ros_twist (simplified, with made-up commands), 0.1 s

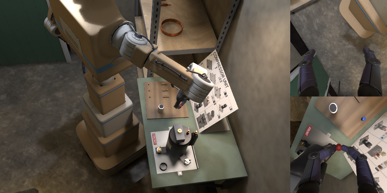R 243 -414 987, 0 0 -100, 99 13 0, 8, tips 0 -12 145, 0 13 145. L 40 356 727, 7 6 -100, -69 -72 -9, 126, tips 0 74 146, 0 -73 147. Base. Camera -378 -858 2181, 35 42 -84, 81 -59 4

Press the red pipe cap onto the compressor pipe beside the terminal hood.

right_twist: {linear: {x: -0.097, y: -0.158, z: 0.122}, angular: {x: 0.01, y: -0.03, z: 0.43}}
right_gripper: {position: 0.000}
right_thumb: {thumb_x: 0.000, thumb_y: 0.000, thumb_z: 0.000}
right_index: {index_x: 0.000, index_y: 0.000, index_z: 0.000}
left_twist: {linear: {x: 0.000, y: -0.003, z: 0.001}, angular: {x: 0.00, y: 0.00, z: 0.00}}
left_gripper: {position: 0.126}
left_thumb: {thumb_x: 0.000, thumb_y: 0.000, thumb_z: 0.000}
left_index: {index_x: 0.000, index_y: 0.000, index_z: 0.000}
cmd_vel: {linear: {x: 0.000, y: 0.000}, angular: {z: 0.00}}
